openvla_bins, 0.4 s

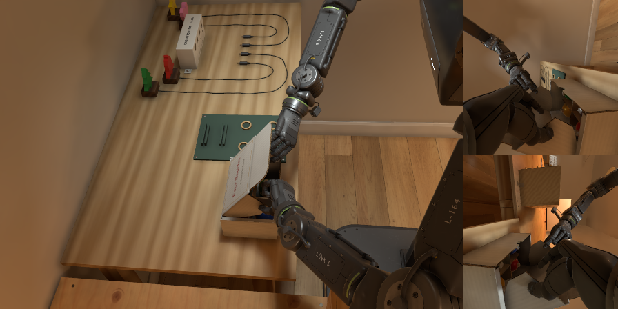R 93 -1 1065, -64 62 45, 10 65 -76, 16, tips 13 19 104, 13 60 105, 5 36 63, -9 33 55, -18 32 50. L 77 103 986, -57 16 81, -33 85 -40, 16, tips 12 -19 105, 12 -59 105, 5 -36 62, -8 -34 56, -18 -33 51. Base. Camera 983, -10 -62 -78

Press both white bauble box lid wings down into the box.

129 126 130 128 128 128 47 128 128 128 128 128 128 128 128 128 128 128 128 128 128 128 128 130 126 128 128 128 48 128 128 128 128 128 128 128 128 128 128 128 128 128 128 128 128 128 128
